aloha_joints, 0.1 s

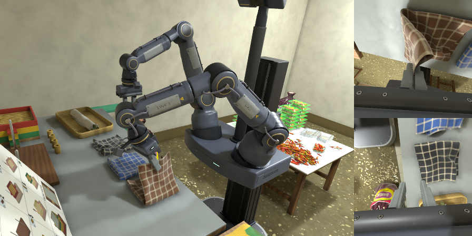R joints 15 11 7 102 -23 66 -88, 410 -321 952, 0 0 -100, 100 1 0, 28. L joints -27 59 -14 59 -7 96 24, 499 67 893, -42 17 -89, 0 -98 -18, 2. Torso joints 444. Base. Camera 904 676 1390, -57 -72 -39, -80 59 7
[-0.464, 1.032, -0.247, 1.028, -0.126, 1.680, 0.420, 0.02, 0.254, 0.192, 0.131, 1.779, -0.408, 1.160, -1.543, 0.25, 0.444, 0.000, 0.000, 0.000]

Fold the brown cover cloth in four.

[-0.475, 1.050, -0.252, 1.010, -0.129, 1.692, 0.439, 0.00, 0.254, 0.192, 0.131, 1.779, -0.407, 1.160, -1.544, 0.25, 0.444, 0.000, 0.000, 0.000]
